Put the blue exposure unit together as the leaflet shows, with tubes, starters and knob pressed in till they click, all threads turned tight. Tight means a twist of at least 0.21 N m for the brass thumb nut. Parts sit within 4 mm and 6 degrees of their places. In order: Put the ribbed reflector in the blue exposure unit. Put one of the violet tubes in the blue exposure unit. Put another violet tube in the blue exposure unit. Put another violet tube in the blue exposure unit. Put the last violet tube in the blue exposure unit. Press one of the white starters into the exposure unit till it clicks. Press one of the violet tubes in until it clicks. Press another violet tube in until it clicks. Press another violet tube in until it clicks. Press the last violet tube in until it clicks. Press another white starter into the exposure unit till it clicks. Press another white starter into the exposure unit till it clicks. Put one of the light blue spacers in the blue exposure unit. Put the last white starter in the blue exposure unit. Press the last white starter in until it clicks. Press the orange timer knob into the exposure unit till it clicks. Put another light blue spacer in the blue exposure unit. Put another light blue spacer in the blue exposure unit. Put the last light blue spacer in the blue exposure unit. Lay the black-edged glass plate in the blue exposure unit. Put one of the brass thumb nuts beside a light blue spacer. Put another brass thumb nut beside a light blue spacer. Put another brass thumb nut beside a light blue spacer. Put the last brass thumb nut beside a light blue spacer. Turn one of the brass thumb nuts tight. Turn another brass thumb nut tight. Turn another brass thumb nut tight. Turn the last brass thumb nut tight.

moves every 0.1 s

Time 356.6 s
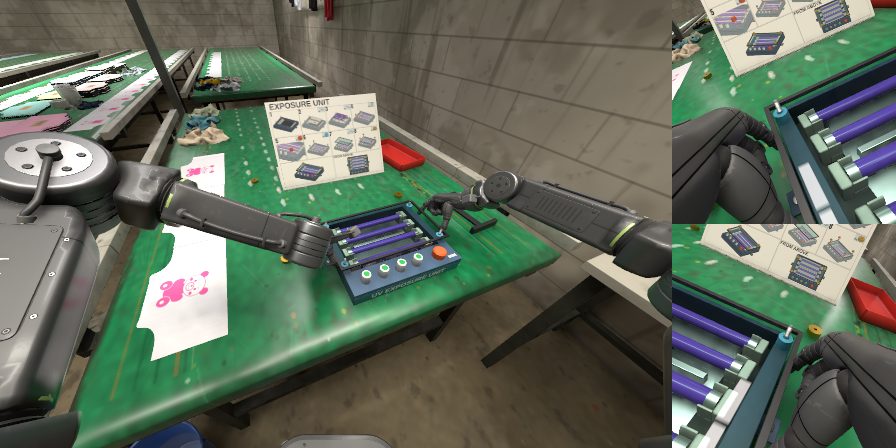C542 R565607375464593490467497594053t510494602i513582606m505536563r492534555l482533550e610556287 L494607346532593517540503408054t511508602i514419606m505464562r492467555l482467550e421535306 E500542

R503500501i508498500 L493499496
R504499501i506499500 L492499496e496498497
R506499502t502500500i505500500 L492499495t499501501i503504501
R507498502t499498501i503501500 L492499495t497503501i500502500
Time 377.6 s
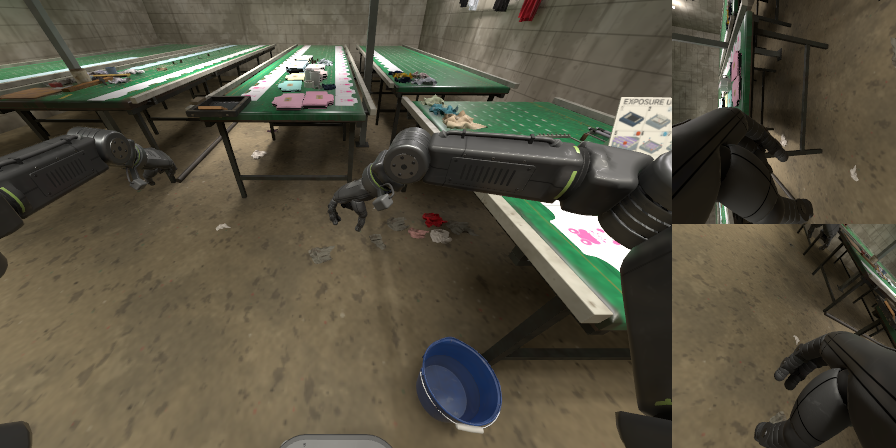C542 R505584346501600500413501549040t513513604i520566605m505566605r492534555l482533550e594536300 L373585394449581529451501413026t512487605i512434606m505463563r492467556l482467551e394544287 E500542

B502511500
B502503498
B506502495
B511505490
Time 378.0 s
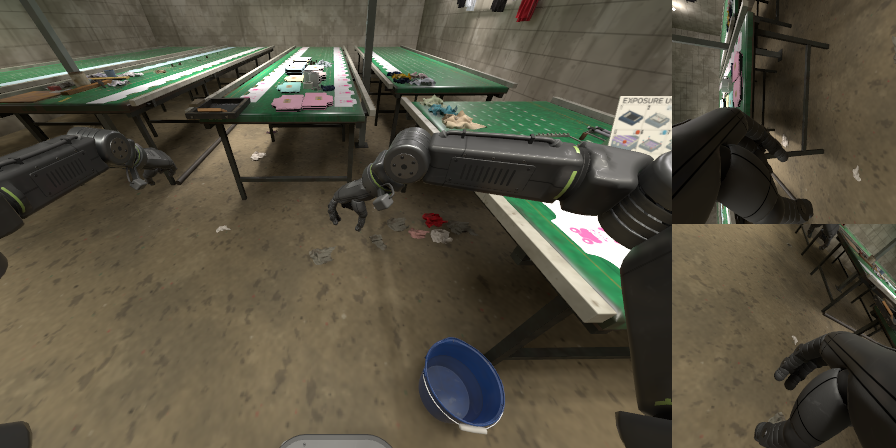C542 R505584347500600500413500549040t513513604i520566605m506566605r492534555l482533550e591537301 L372583394449581529451501413026t512487605i512434606m505463563r492467556l482467551e390545287 E500542

B516508485
B521511480
B526514475
B531516470
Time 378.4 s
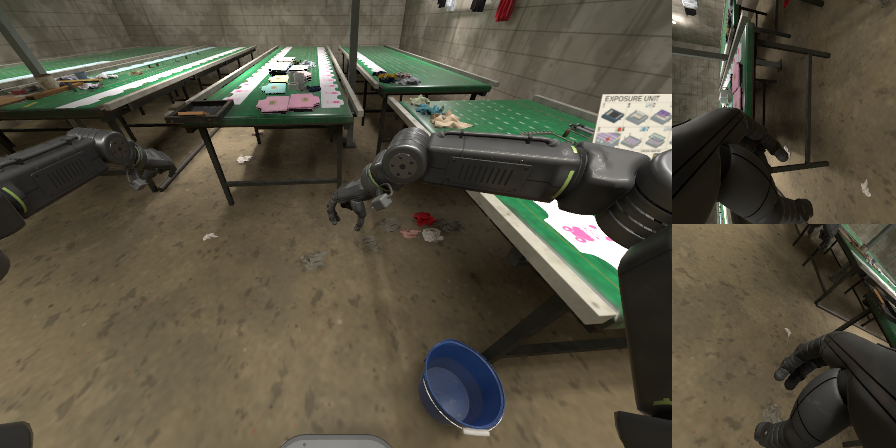C542 R505584347500600500413500549040t513513604i520566605m506566605r492534555l482533550e591536301 L372584394449581529451501413026t512487605i512434606m505463563r492467556l482467551e392545285 E500542

B536518466
B540520463
B543521460
B547523456
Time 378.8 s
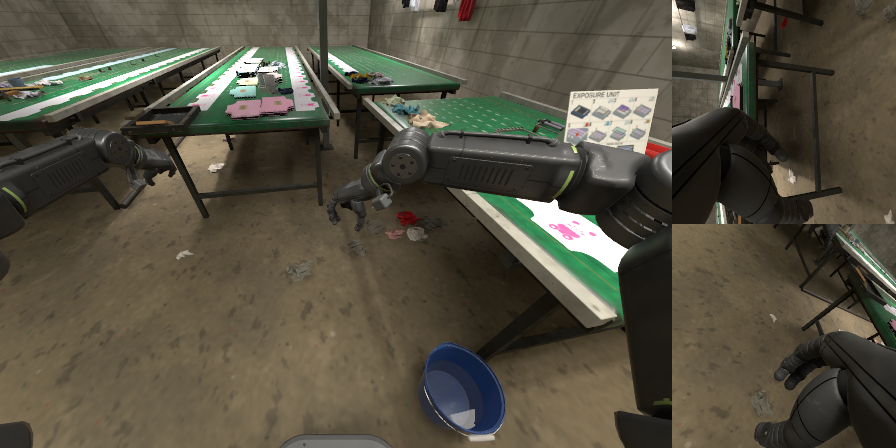C542 R505584347500600500413501549040t513513604i520566605m506566605r492534555l482533550e591536300 L373584394449581529451501413026t512487605i512434606m505463563r492467556l482467551e392545284 E500542

B550524453
B553526450
B555527448
B558527446
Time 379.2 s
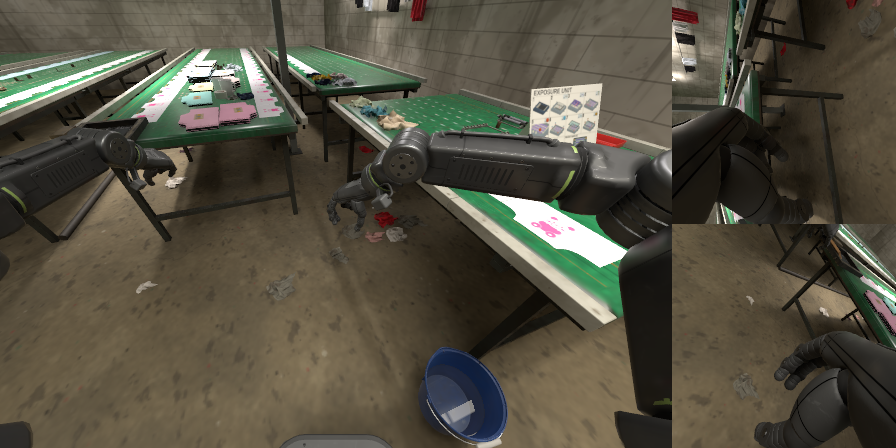C542 R505584347500600500413501549040t513513604i520566605m505566605r492534555l482533550e591536300 L373584394449581529451501413026t512487605i512434606m505463563r492467556l482467551e392545283 E500542

B559528445
B560528444
B560529444
B560529444
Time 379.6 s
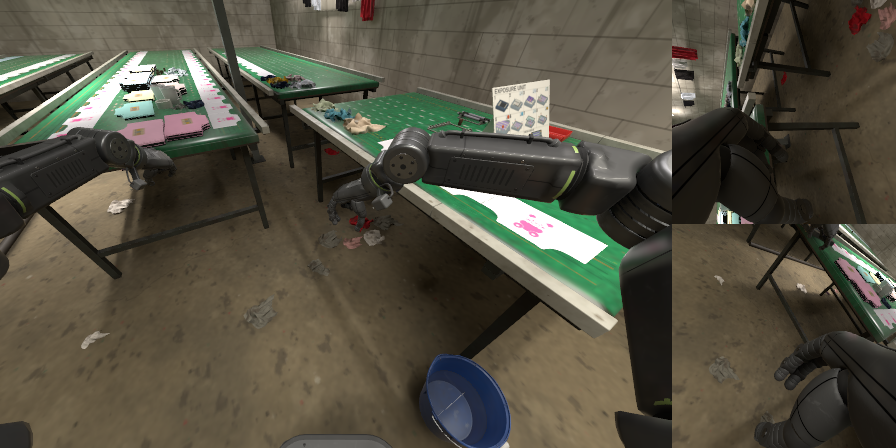C542 R505584347500600500413500549040t513513604i520566605m505566605r492534555l482533550e591536300 L373584394449581529451501413026t512487605i512434606m505463563r492467556l482467551e392545282 E500542

B560528444
B559528445
B558528446
B556527448
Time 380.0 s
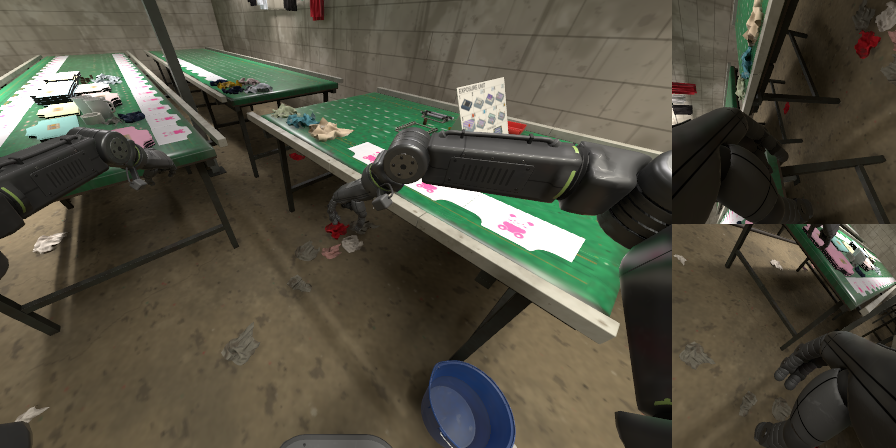C542 R505584347500600500413501549040t513513604i520566605m505566605r492534555l482533550e591536300 L373584394449581529451501413026t512487605i512434606m505463563r492467556l482467551e392545282 E500542

B553525450
B550524452
B548523455
B545522459
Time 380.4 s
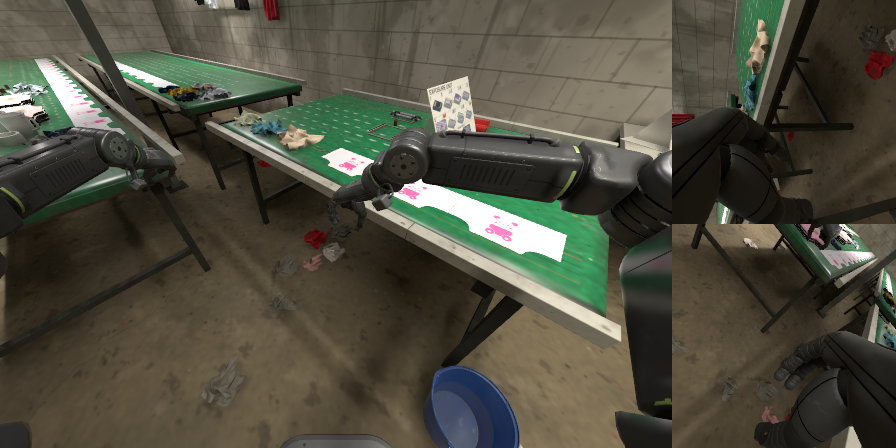C542 R505584346500600500413500549040t513513604i520566605m505566605r492534555l482533550e591536300 L373584393449581529451501413026t512487605i512434606m505463563r492467556l482467551e391545283 E500542

B540520462
B536518466
B531516470
B527514475
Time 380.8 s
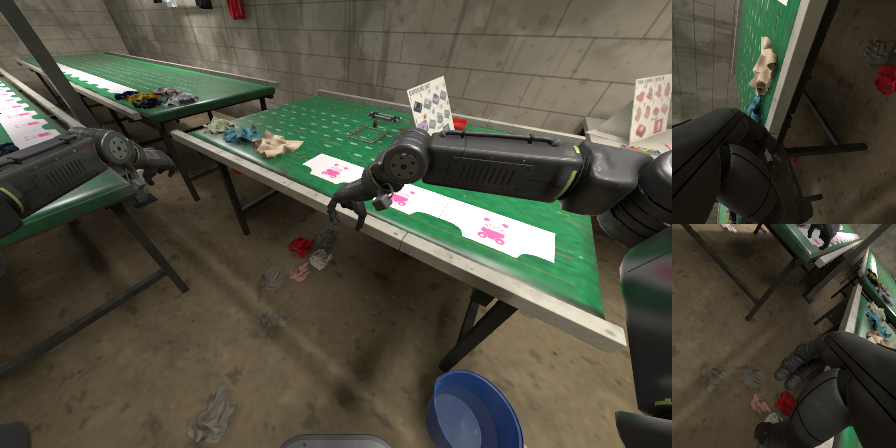C542 R505584346500600499413501549040t513513604i520566605m505566605r492534555l482533550e591536300 L373584393449581529451501413026t512487605i512434606m505463563r492467556l482467551e391544284 E500542

B522511479
B517509484
B512506488
B507504493
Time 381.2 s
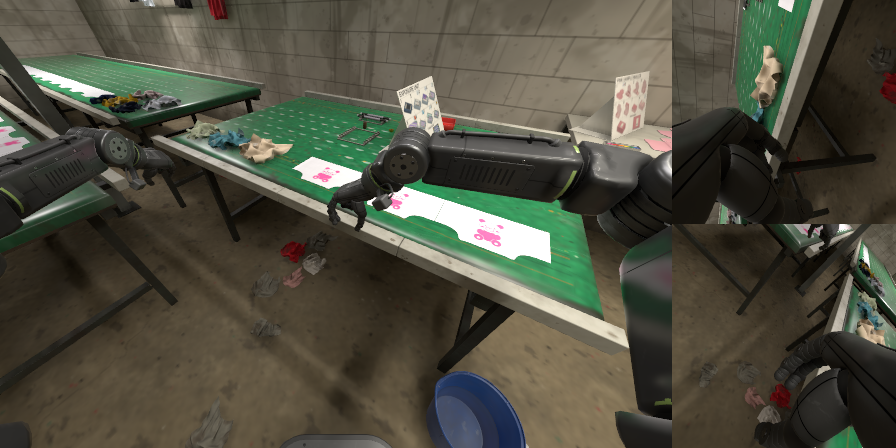C542 R505584346500600499413501549040t513513604i520566605m505566605r492534555l482533550e591536300 L373584393449581529451501413026t512487605i512434606m505463563r492467556l482467551e391544286 E500542

hold
B504502497
B510504492
B516506486
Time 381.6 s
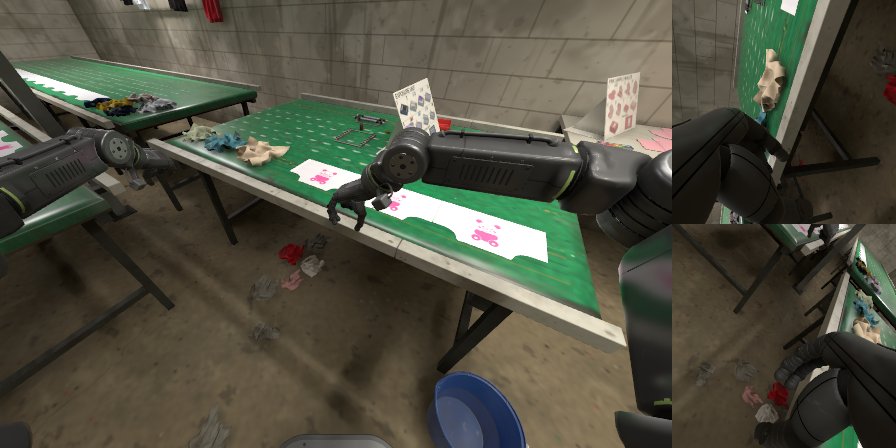C542 R505583347500600500413500549040t513513604i520566605m505566605r492534555l482533550e591536302 L372584394449581529451501413026t512487605i512434606m505463563r492467556l482467551e391545287 E500542

B521508481
B527510476
B532512471
B537514467
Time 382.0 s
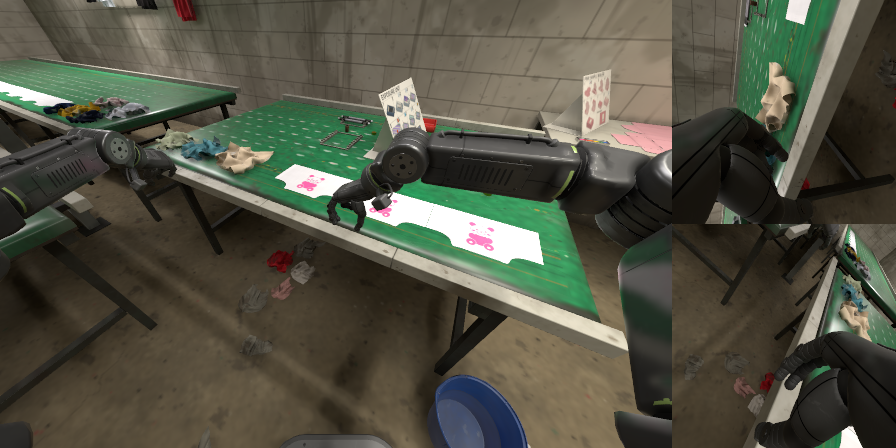C542 R505584347500600500413500549040t513513604i520566605m506566605r492534555l482533550e591536301 L372584394449581529451501413026t512487605i512434606m505463563r492467556l482467551e391545285 E500542

B541516463
B545517460
B549518457
B552519454
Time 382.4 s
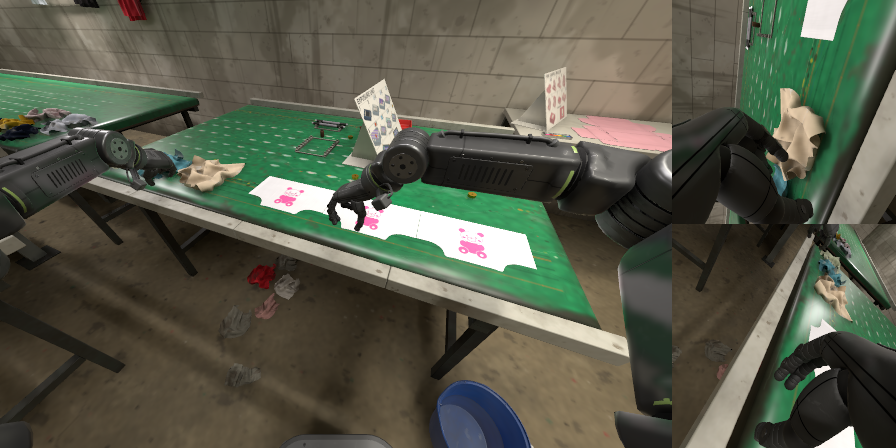C542 R505584347500600500413501549040t513513604i520566605m505566605r492534555l482533550e591536300 L373584394449581529451501413026t512487605i512434606m505463563r492467556l482467551e391545283 E500542

B554519452
B556520450
B558520449
B559521448
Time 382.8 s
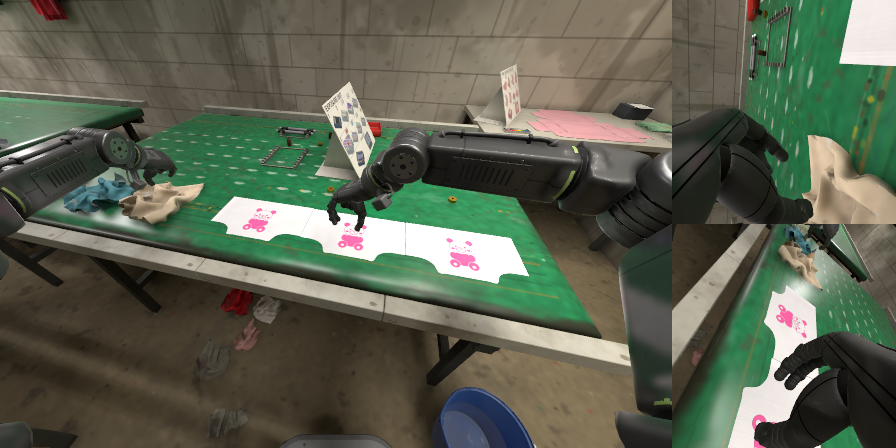C542 R505584347500600500413501549040t513513604i520566605m505566605r492534555l482533550e591536300 L373584394449581529451501413026t512487605i512434606m505463563r492467556l482467551e391545283 E500542

B559521448
B559521448
B558520449
B556520451
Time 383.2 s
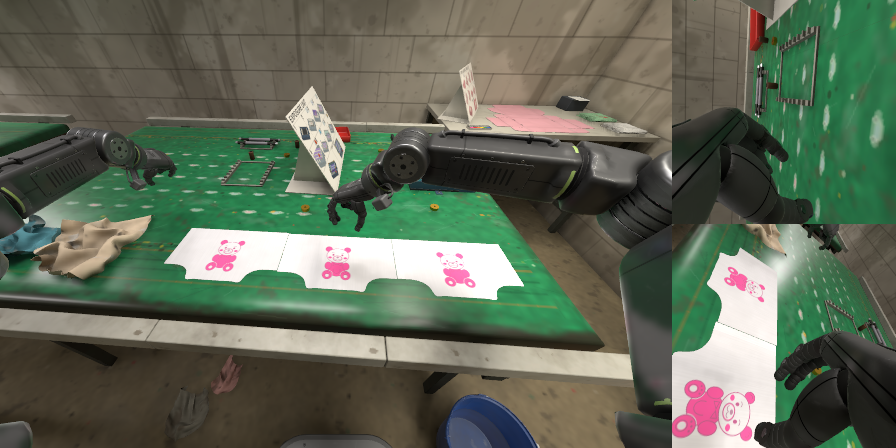C542 R505584347500600500413501549040t513513604i520566605m505566605r492534555l482533550e591536299 L373584394449581529451501413026t512487605i512434606m505463563r492467556l482467551e391545282 E500542

B554520452
B551519454
B548517457
B544516461
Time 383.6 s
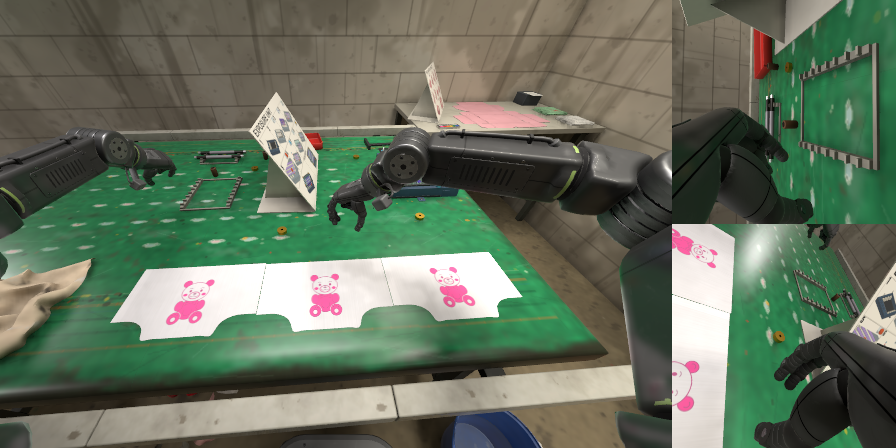C542 R505584346500600500413501549040t513513604i520566605m505566605r492534555l482533550e592536300 L373584393449581529451501413026t512487605i512434606m505463563r492467556l482467551e392545287 E500542

B540515465
B535513468
B531512473
B526510477
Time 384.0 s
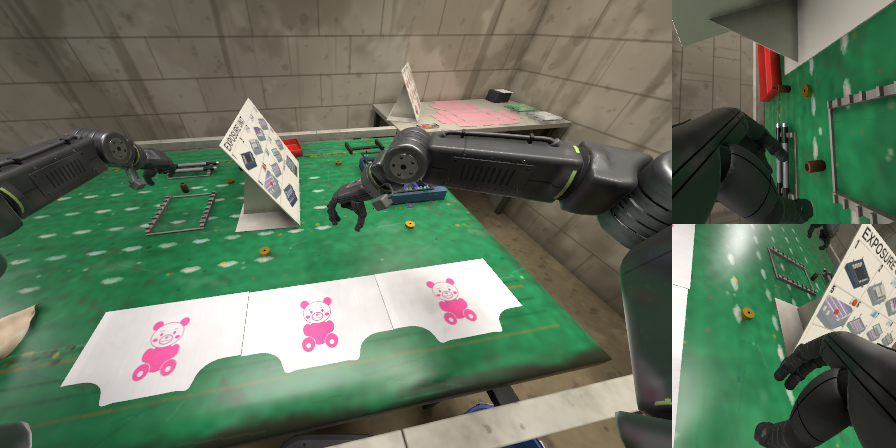C542 R505584346500600500413500549040t513513604i520566605m505566605r492534555l482533550e591536300 L373584393449581529451501413026t512487605i512434606m505463563r492467556l482467551e391545285 E500542

B520508482
B514505487
B508503492
hold
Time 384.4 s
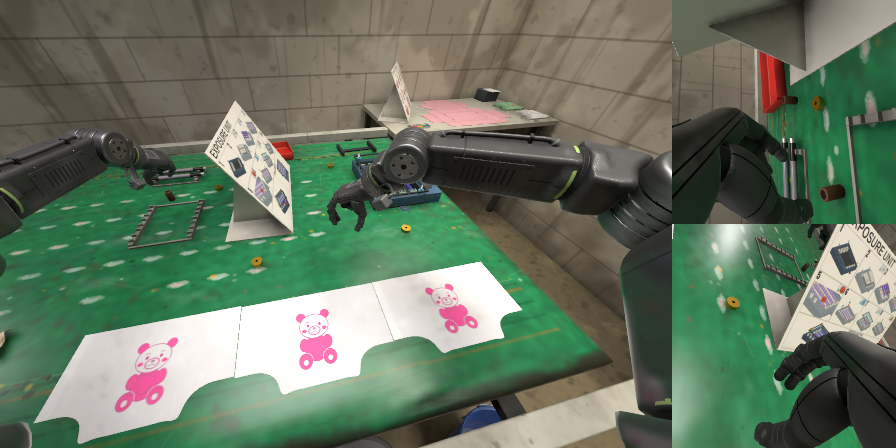C542 R505584346500600499413501549040t513513604i520566605m506566605r492534555l482533550e591536300 L373584393449581529451501413026t512487605i512434606m505463563r492467556l482467551e391544286 E500542

hold
hold
hold
hold
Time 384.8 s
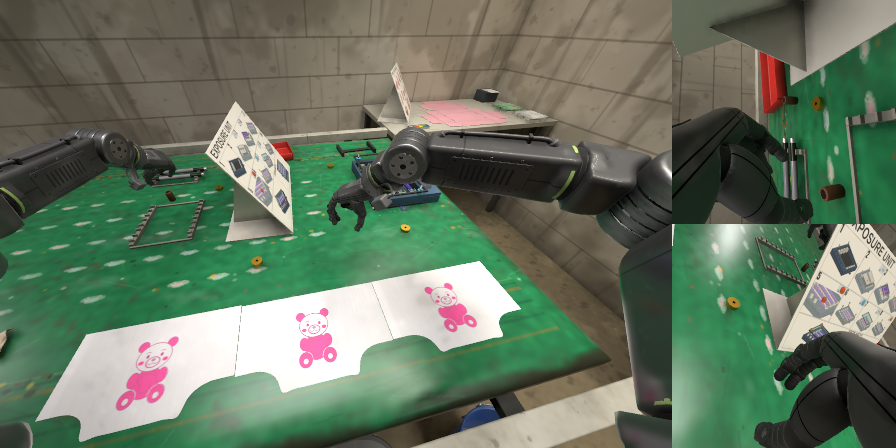C542 R505584347500600500413500549040t513513604i520566605m506566605r492534555l482533550e591536301 L372584394449581529451501413026t512487605i512434606m505463563r492467556l482467551e391545288 E500542

hold
hold
hold
B504502496
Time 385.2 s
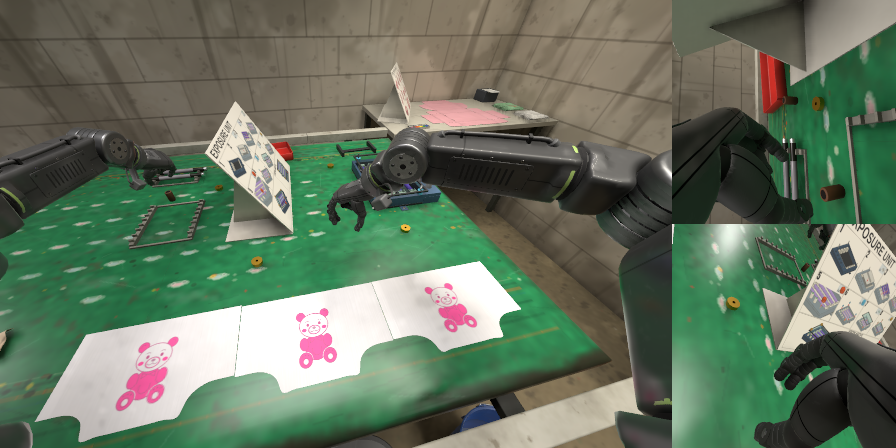C542 R505584347500600500413500549040t513513604i520566605m506566605r492534555l482533550e591536301 L372584394449581529451501413026t512487605i512434606m505463563r492467556l482467551e391545287 E500542

B515506486
B528511474
B537515466
B539516464
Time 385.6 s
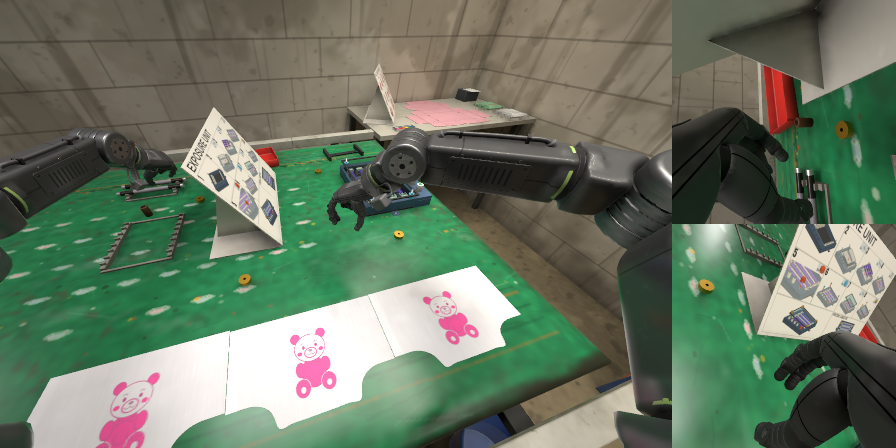C542 R505584347500600499413501549040t513513604i520566605m505566605r492534555l482533550e591537300 L373585394449581529451501413026t512487605i512434606m505463563r492467556l482467551e392545284 E500542

B535514469
B524509478
B510504490
hold
